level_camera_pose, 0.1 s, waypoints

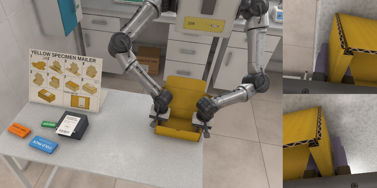R 106 913 751, -9 100 1, -97 -9 22, 14. L 317 912 702, 0 100 0, -98 0 22, 9. Base. Camera 1758, 2 69 73, 100 -2 0
R527728438491600501403491522014 L579728426500600500402500522009 B500500500

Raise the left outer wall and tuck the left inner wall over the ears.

R526731438489599502403488522012 L580728425498600500402498521000
